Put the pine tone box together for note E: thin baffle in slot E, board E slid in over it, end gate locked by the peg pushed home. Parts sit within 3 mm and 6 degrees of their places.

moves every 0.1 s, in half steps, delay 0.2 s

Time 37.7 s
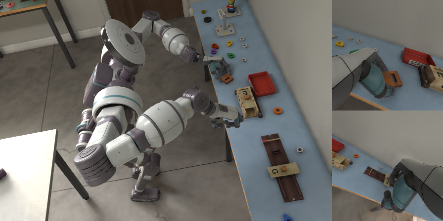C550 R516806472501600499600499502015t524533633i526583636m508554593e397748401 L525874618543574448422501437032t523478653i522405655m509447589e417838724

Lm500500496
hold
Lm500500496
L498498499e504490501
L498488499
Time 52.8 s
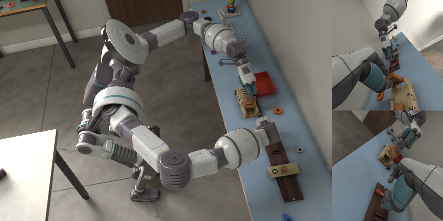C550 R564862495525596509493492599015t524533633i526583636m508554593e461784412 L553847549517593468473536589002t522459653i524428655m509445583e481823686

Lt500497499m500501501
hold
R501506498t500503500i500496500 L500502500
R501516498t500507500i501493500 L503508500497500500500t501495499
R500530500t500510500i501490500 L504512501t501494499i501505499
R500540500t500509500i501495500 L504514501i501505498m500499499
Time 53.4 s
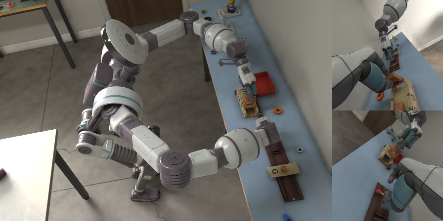C550 R564863495525596509493492599011t524536633i526580636m508554593e462785412 L553847549517593467473537589002t522459653i524428655m509446583e481823686

R500544500t500507500i501495500 L503510500i501506498m500499498
R500544500t500495500i500498499m500500499 L506508500t500496499i500505498
R500540500t500497499i500495498m500500497 L503506500501500493500m499500500
R500530500t500498500i500498500m500501500 L493508499502500483500t501495499i501505499m500500501
R500518500t500504500m500500501 L483512498501500477500t501494499
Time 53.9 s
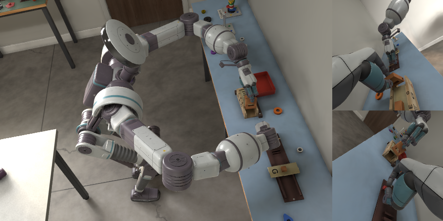C550 R564874495525596509493492599002t524540633i527572635m508554592e463789412 L554850549519592467474537589002t522459653i524428655m509445582e481825686

Rt500501500i500501500 L483514498500500482500t501493498i501506498m500500499
R501504498t500502499i500498499m500500499 L489512501501500490500t501495499m500500499
R501506498500502500500t501503499i501496498m500500496 L496508505504500495500t500496499i500504499m500501500
Rt501504498i501494498 L500504500510500501500t500497499m500501502
Rm500500496 L501500493517500502500t500496499e521472479
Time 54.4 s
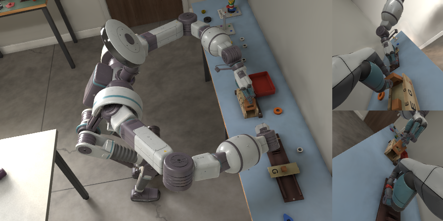C550 R564876496525596509494492599000t524542632i527571635m508554591e464790413 L552853549530590468478539590002t522459653i524428655m509445582e478827689

Rt501504499m500500496 L503502481526500504500
Rm500500496 L503508476534500503500t500497499i500503499m500500501
Rm500500496 L504514474534500503500i500502499m500500502
L503520481527500502500m500500503
Rm500500496 L502526489516498503500m500500503e518484476
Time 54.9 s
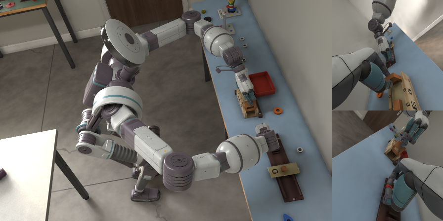C550 R564876495525596509494492600000t524542632i527571635m509554585e464790413 L552854546528595489478518596002t521459653i524428655m509446584e487818680

L501528496t501494499i501506499m500500501
Rm500500496 L501524498501500498500t501492498i501508498m500499497
L500520500t501492498i501509498m500500496
Rm500501498 L500512500500500500500t501494499i501507498m500500496
L500506500t501496499i501505498m500500497
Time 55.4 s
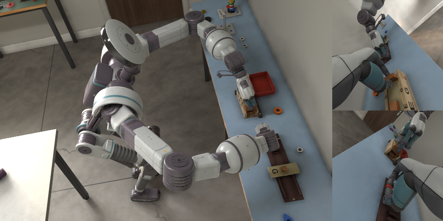C550 R564876496525596509494492600000t524542632i527571635m509555579e464790413 L552860544527596496477511597001t521458653i524428655m509445584e489818676

Lt501497499i501504498m500500499
Lt501498499i501503499m500500502
Lm500500503
R501500498 Lt501497499
R501490498 Lt500499500i500502500m500500499
R500476500 Lt500501500i500500499m500500498
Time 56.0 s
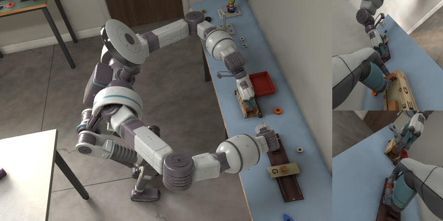C550 R564876496525596509494492600000t524542633i527571635m509555579e464790413 L552861544527596496477511597002t521458653i524427655m509445584e489818676

R495448503 Li500499499
R488428508 Lt500501500m500500499
R477424517 Lt500502500i500499500
R464436527 Lt500504500i499497500
R445460542e472468489 Lt500506500i499495500
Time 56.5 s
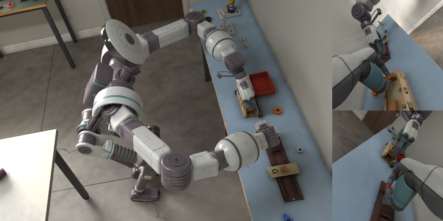C550 R563865496525596509494492600000t524542633i527571635m509555579e460784411 L552861544527596496477511597003t521459653i524425655m509445582e489818676

R431482551e471472488 Lt500507501i499497500
R420506558
R416522560 Lt501506501
R416536562
R421542564
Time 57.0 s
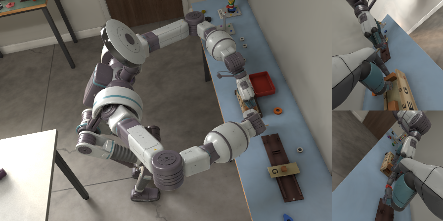C550 R544860509526596509495493600000t524542633i527571635m509555579e454779408 L552861544527596496477511597010t521464653i523422655m509445582e489818676

R425544567
R433546571 Lt501502501
R443546578 Lt501501501
R459544581
R478536574
